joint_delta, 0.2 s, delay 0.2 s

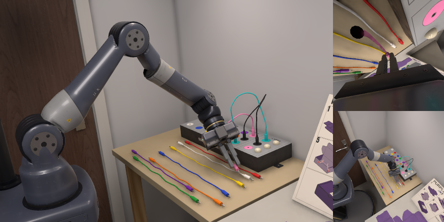R joints -5 58 74 -50 61 -38, 595 -101 50, 5 -67 -74, 95 -19 24, 10. Torso joints 535. Base. Camera 61 -956 554, 34 89 -30, 91 -39 -11

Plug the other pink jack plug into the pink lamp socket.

R560415520695392480491 B500500500
